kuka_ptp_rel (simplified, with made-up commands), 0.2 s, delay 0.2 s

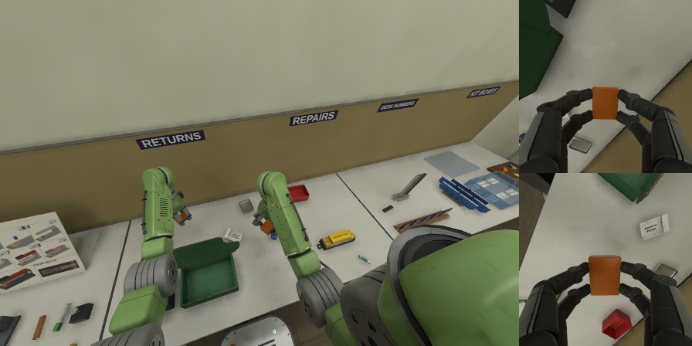R joints -6 -28 75 67 116 152 88, 442 -160 213, 0 0 -100, 82 57 -1, 39, tips 19 -28 146, 18 27 145, -18 26 145, -18 -29 146. L joints 0 22 31 54 129 136 -16, 603 201 182, 0 0 -100, 82 57 0, 31, tips 18 23 145, 18 -24 145, -18 -24 146, -18 23 145. Torso joints 825. Base. Camera 112 -22 874, 68 -20 -71, -28 -96 0

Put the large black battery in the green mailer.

R: PTP_REL {A1 0.31, A2 0.39, A3 -0.26, A4 -0.26, A5 0.24, A6 -0.16, A7 -0.13}
R: GRIP(23.2)
L: PTP_REL {A1 -0.18, A2 0.52, A3 -0.36, A4 -0.38, A5 0.08, A6 -0.24, A7 0.32}
L: GRIP(16.1)
SET_base({forward -26.9, left 39.0, turn_left 0.02})
